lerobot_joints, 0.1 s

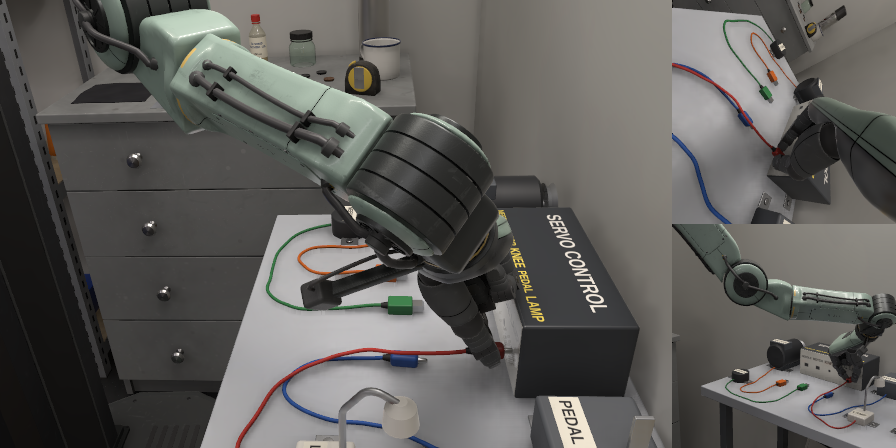R joints 47 31 54 41 -97 -141, 550 -301 49, 38 -2 -92, 5 100 0, 1, tips 20 42 148, 22 70 151, 8 54 79, -13 50 70. Torso joints 733. Base. Camera 440 -766 430, -4 88 -48, 100 2 -5
{"j1.pos": 46.9, "j2.pos": 30.9, "j3.pos": 53.5, "j4.pos": 40.7, "j5.pos": -97.3, "j6.pos": -141.1, "grip.pos": 1, "thumb_x.pos": 19.8, "thumb_y.pos": 41.5, "thumb_z.pos": 148.4, "index_x.pos": 21.6, "index_y.pos": 70.1, "index_z.pos": 150.7, "middle_x.pos": 8.2, "middle_y.pos": 53.6, "middle_z.pos": 78.6, "ring_x.pos": -13.4, "ring_y.pos": 50.3, "ring_z.pos": 69.5, "t1.pos": 733.3, "forward.pos": 0.0, "left.pos": 0.0, "turn_left.pos": 0.0}

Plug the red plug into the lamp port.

{"j1.pos": 46.9, "j2.pos": 31.0, "j3.pos": 53.4, "j4.pos": 40.8, "j5.pos": -97.2, "j6.pos": -141.1, "grip.pos": 0, "thumb_x.pos": 22.8, "thumb_y.pos": 63.5, "thumb_z.pos": 140.4, "index_x.pos": 25.6, "index_y.pos": 48.1, "index_z.pos": 141.7, "middle_x.pos": 8.2, "middle_y.pos": 53.6, "middle_z.pos": 78.8, "ring_x.pos": -13.4, "ring_y.pos": 50.3, "ring_z.pos": 70.3, "t1.pos": 733.3, "forward.pos": -0.2, "left.pos": 0.0, "turn_left.pos": 0.0}
